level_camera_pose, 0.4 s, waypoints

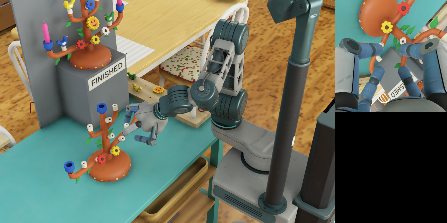R -126 1021 1209, -58 73 37, -49 -67 56, 46, tips 0 -33 157, 32 0 158, 0 32 158, -32 0 157. Base. Camera 2072, -1 62 79, 100 1 0
R468755552442573537451433556046t500500500i500500500m500500500r500500500 B500500500

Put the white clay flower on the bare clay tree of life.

R483746569454584528419447526046i501500500r499500500
